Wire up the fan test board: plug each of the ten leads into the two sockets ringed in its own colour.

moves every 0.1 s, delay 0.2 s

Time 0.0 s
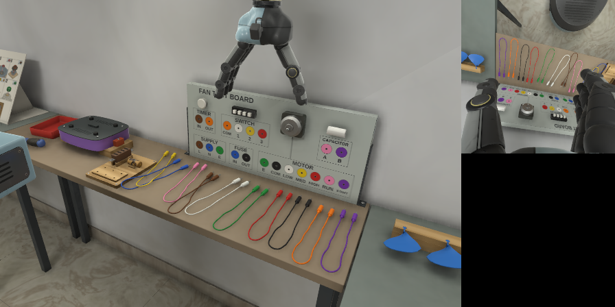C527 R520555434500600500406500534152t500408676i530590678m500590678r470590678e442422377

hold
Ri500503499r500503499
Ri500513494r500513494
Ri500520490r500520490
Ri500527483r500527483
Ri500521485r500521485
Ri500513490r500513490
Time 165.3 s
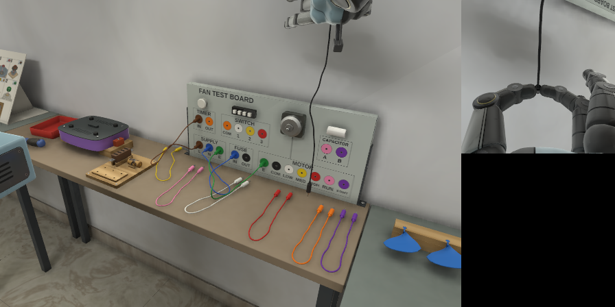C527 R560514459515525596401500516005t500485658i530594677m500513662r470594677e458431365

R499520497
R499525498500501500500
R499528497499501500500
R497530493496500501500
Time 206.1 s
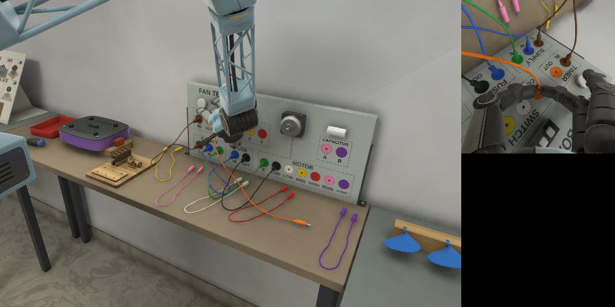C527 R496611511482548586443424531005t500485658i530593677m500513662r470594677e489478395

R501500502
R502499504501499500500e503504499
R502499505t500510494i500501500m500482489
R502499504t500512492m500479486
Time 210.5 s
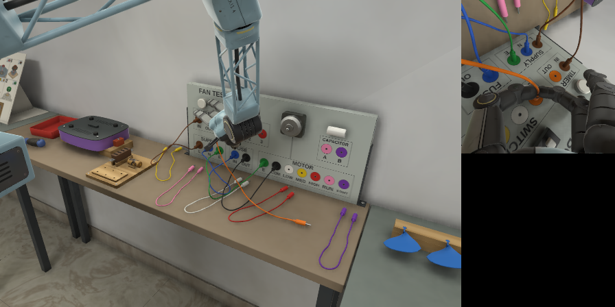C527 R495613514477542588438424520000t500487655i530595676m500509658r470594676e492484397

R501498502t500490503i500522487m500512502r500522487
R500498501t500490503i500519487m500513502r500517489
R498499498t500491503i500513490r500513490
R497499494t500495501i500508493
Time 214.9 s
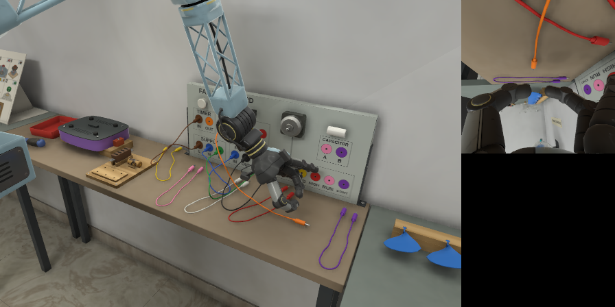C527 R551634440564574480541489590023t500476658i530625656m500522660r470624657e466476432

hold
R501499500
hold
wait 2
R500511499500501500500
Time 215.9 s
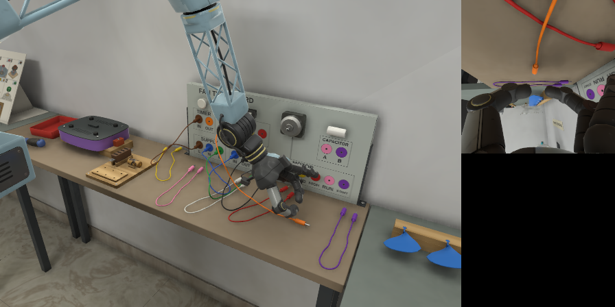C527 R552640439564574479542489590023t500476658i530625656m500522660r470624657e467480433

R500518500
R500515499
R499512499
R500507500
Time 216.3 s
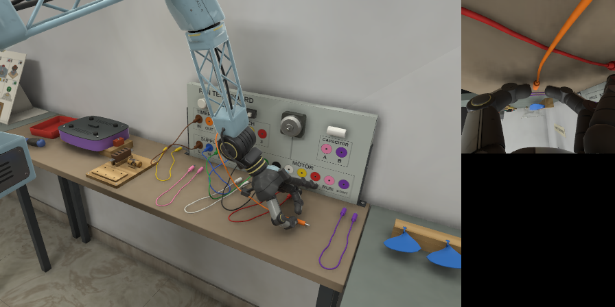C527 R552649439564574478543489589023t500476658i530625656m500522660r470624657e469489435

Rt500500501m500498500
Rt500503501m500495500
Rm500495500
Rm500495500
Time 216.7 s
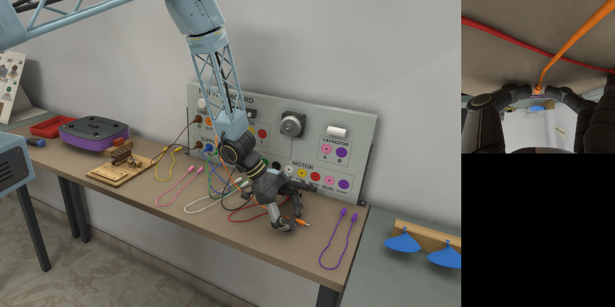C527 R552650439564574478543489590021t500477656i530625656m500521660r470624657e470491436

R500504502t500502502m500495500
Rt500502502m500495500
Rt500503501m500495500
Rt500503501m500495500
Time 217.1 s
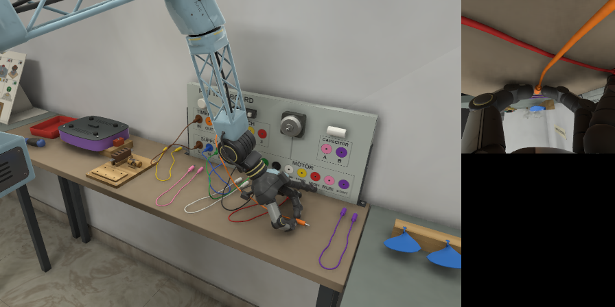C527 R552650439564574478543489590011t500480657i530625656m500515660r470624657e470491436

Rt500503501m500495500
Rt500501500i500498501m500495497r500499501
Rt500509495i500494505m500483488r500495505
Rt500516490i500493506m500474480r500493506
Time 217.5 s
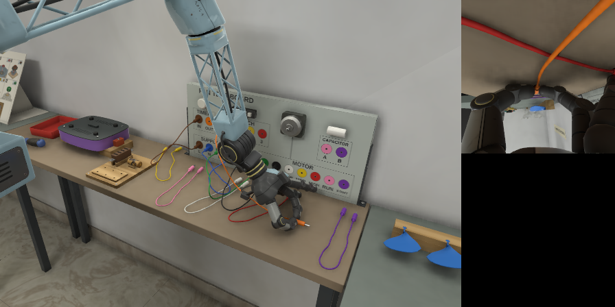C527 R552650439564574478543489590006t500482657i530625656m500511661r470624657e470491436

R500503501t500518489i500492506m500472478r500492506
R500499501t500520489i500492506m500470478r500491507
R499493500t500520488i500492506r500494504
R498485497i500492506r500497502
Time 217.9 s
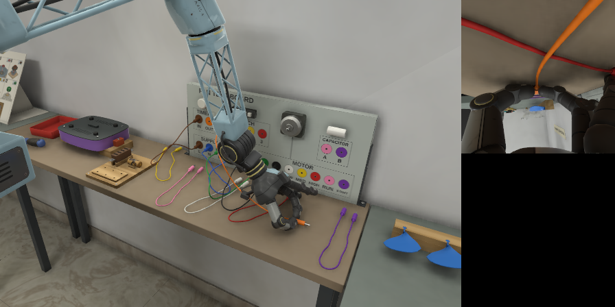C527 R552650439564574479543489590005t500482657i530622659m500510660r470613666e470491436

R497480493i500492506m500469476
R496480492t500517489i500492505m500473480r500501499
R496483493t500513492i500492505m500478485r500499501
R497490496t500510494i500492505m500483489
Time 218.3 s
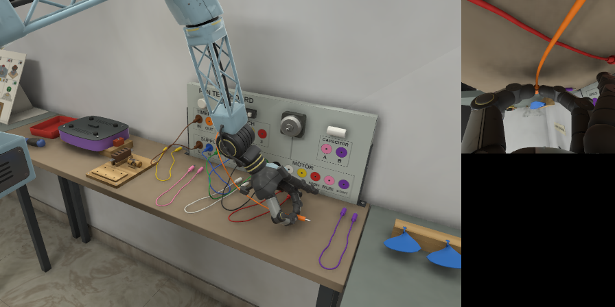C527 R551643437564574479543488590005t500483658i530611667m500511661r470605672e468484434

Rt500509494i500492505m500484490r500502499
Ri500492504r500503498
Ri500492504
Ri500493504
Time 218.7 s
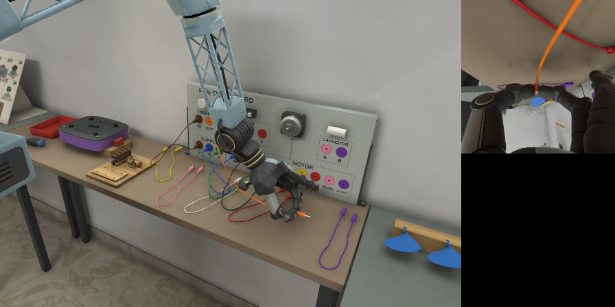C527 R550641436564574479543489590005t500482658i530602672m500510661r470605672e467481433

hold
hold
R499501500
hold
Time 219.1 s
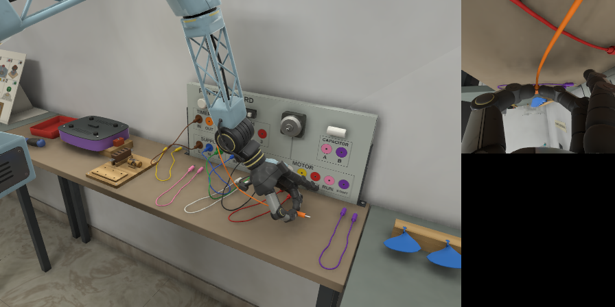C527 R550641436564574479543489590005t500482658i530594677m500510661r470604673e467481433

hold
hold
R496488501500495500500e498487493
R492476502500490500500e495473487
R488463503500485500500t500510494i500501499m500483490r500503498e492461480
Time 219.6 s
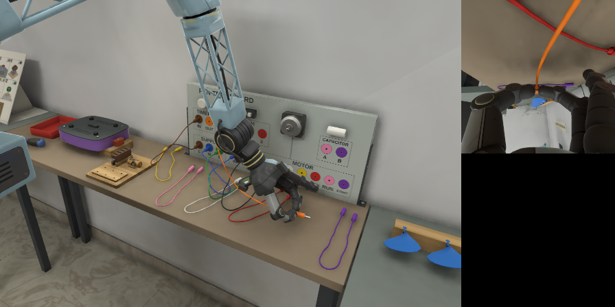C527 R550641436564574479543489590005t500482658i530594677m500510661r470604673e467482433

R485459504500482501500t500512492m500480487e491456474
R484458506500481501500t500514491m500477485e491455469
R483459506501481500500t500516490m500475482
R480462509501481500500t500518488m500472479
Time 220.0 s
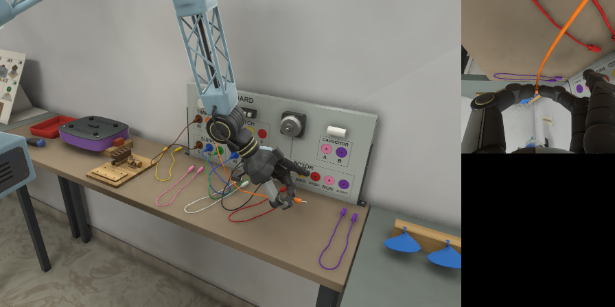C527 R545628438566574491525489596005t500482658i530594676m500510661r470604673e465468426

R477466511500481500500t500520487m500470477
R474469514500481500500
R472472516500481501500
R470475518501481501500m500469476e493476471
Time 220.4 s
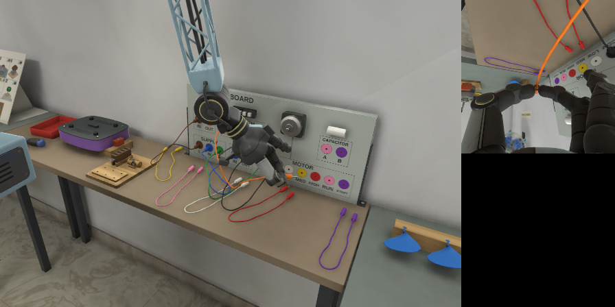C527 R537613442566574510498489599004t500483658i530595676m500511661r470605673e460451413

R468478519501480500500e494479472
R465481521501480500500e494482476
R464482522500480500500e492484479
R463483524500481501500e492485480
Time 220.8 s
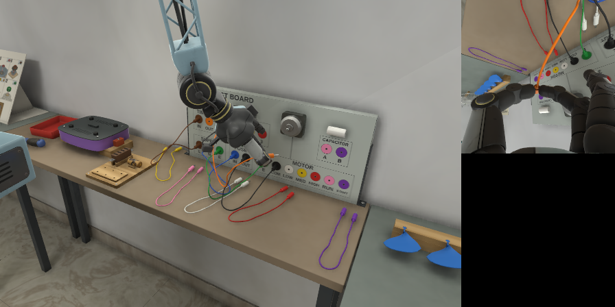C527 R524602449561574527472488595004t500483658i530595676m500511661r470605672e456441403

R463483524501481501500
R463485525501480501500
R463487526501480500500
R464493531500481500500
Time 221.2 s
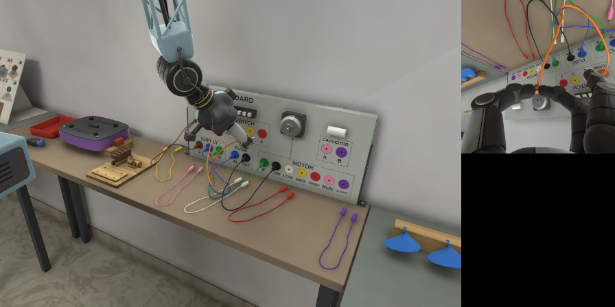C527 R509595459551575543447488584004t500483658i530595676m500511661r470605672e452434395

R463501535500483501500e505504500
R464512538501486501500e511512512
R466521537501489501500e513519522
R466525536501491501500t500518487i500499501m500471478
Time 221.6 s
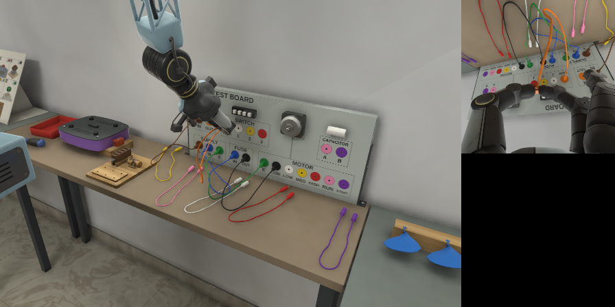C527 R493592471538575554427488567004t500483658i530595676m500511661r470605672e451433393

R464526535501492501500t500515489i500496502m500476483r500501499
R465525536501492501500t500512492i500493503m500480488r500499500
R470525538500492501500t500509494i500496501m500485491r500501499
R485519542500494501500t500510493i500500499m500483489r500505497
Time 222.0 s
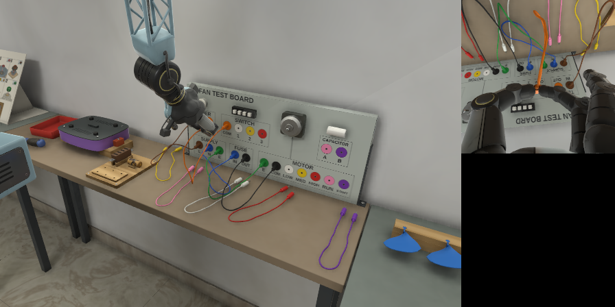C527 R479601486530574560419487557004t500483658i530594677m500511661r470604673e454441405

R499512544500495501500i500503499e506520521
R510505540t500512492i500504499m500480487r500507496e507516514
R515502534t500514491i500503499m500477485
R515500528t500516489m500475482r500503498
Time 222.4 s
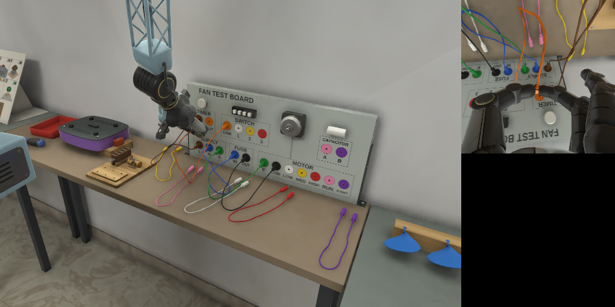C527 R471609503523575562414486549004t500483658i530591677m500511661r470603674e456450417

R513500523
R508500513t500514491i500499500m500478485
Rt500510493i500497501m500483489r500498501
R500499500t500509494i500499501m500485491r500498501
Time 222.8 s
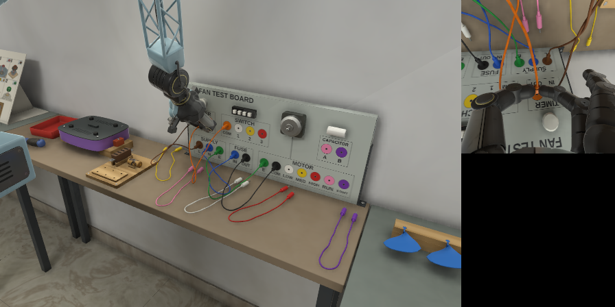C527 R477610515522575562414485548004t500483658i530594677m500511661r470607671e457454421

Ri500501500
Rr500498501
hold
Ri500501499r500497501
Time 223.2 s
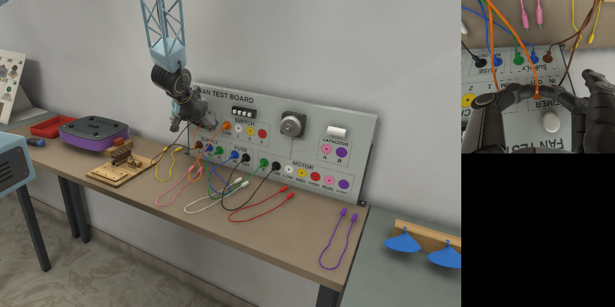C527 R478610517522575562414485548004t500483658i530593677m500511661r470605672e457454422

hold
Rr500497501
Rr500495502
hold
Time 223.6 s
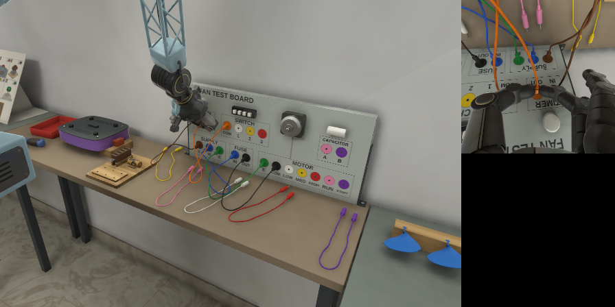C527 R478610517522575562414485548004t500483658i530593676m500511661r470602673e457454422

Rr500495502
hold
hold
hold
